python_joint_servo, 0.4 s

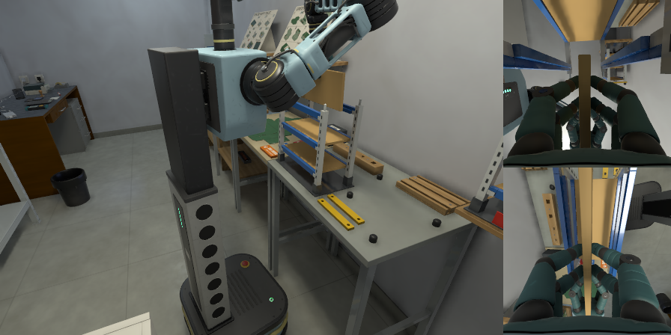R joints 130 20 -99 97 -60 91 84, 412 -21 1193, 12 -2 -99, -98 17 -12, 3, tips 18 -8 129, 19 11 131, -19 11 131, -19 -8 129. L joints 55 55 -50 107 -46 65 23, 430 65 1129, -15 -93 -33, 98 -18 7, 3, tips 19 8 130, 19 -11 131, -19 -11 131, -19 9 130. Torso joints 732. Base. Camera -310 -765 1350, 44 77 -47, 86 -51 -3
right.servo_j([2.263, 0.350, -1.725, 1.689, -1.040, 1.583, 1.465])
right.gripper.move(0.003)
right.move_thumb(0.018, -0.008, 0.129)
right.move_index(0.019, 0.011, 0.131)
right.move_middle(-0.019, 0.011, 0.131)
right.move_ring(-0.019, -0.008, 0.129)
left.servo_j([0.953, 0.966, -0.872, 1.863, -0.798, 1.134, 0.394])
left.gripper.move(0.003)
left.move_thumb(0.019, 0.008, 0.130)
left.move_index(0.019, -0.011, 0.131)
left.move_middle(-0.019, -0.011, 0.131)
left.move_ring(-0.019, 0.009, 0.130)
torso.move(0.732)
base.move(0.000, 0.000, 0.000)

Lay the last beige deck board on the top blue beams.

right.servo_j([2.264, 0.350, -1.724, 1.689, -1.039, 1.584, 1.466])
right.gripper.move(0.010)
right.move_thumb(0.018, -0.013, 0.130)
right.move_index(0.019, 0.015, 0.131)
right.move_middle(-0.019, 0.016, 0.131)
right.move_ring(-0.019, -0.013, 0.129)
left.gripper.move(0.000)
left.move_thumb(0.019, -0.023, 0.108)
left.move_index(0.019, 0.033, 0.092)
left.move_middle(-0.019, 0.033, 0.092)
left.move_ring(-0.019, -0.032, 0.093)
